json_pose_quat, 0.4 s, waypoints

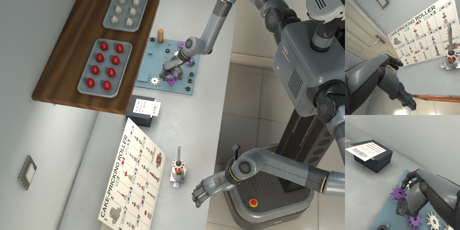R 483 -373 860, 5 22 -97, 92 -38 -4, 14, tips 17 25 107, 26 66 109, 6 44 67, -13 41 60. L 530 301 1050, 1 0 -100, -100 0 -1, 96, tips 17 13 122, 29 -106 123, 6 -107 125, -18 -107 121. Base. Camera 841 835 2437, -16 -53 -83, -96 28 1
{"right": {"position": [0.483, -0.373, 0.860], "rotation": [0.081, -0.826, -0.552, -0.083], "gripper": 0.014, "thumb": [0.017, 0.025, 0.107], "index": [0.026, 0.066, 0.109], "middle": [0.006, 0.044, 0.067], "ring": [-0.013, 0.041, 0.060]}, "left": {"position": [0.530, 0.301, 1.050], "rotation": [0.004, -0.707, 0.707, -0.001], "gripper": 0.096, "thumb": [0.017, 0.013, 0.122], "index": [0.029, -0.106, 0.123], "middle": [0.006, -0.107, 0.125], "ring": [-0.018, -0.107, 0.121]}, "base": [0.000, 0.000, 0.000]}

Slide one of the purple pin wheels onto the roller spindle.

{"right": {"position": [0.499, -0.293, 0.912], "rotation": [0.081, -0.822, -0.557, -0.083], "gripper": 0.010, "thumb": [0.018, 0.026, 0.106], "index": [0.026, 0.062, 0.107], "middle": [0.006, 0.045, 0.065], "ring": [-0.013, 0.042, 0.058]}, "left": {"position": [0.530, 0.301, 1.049]}}
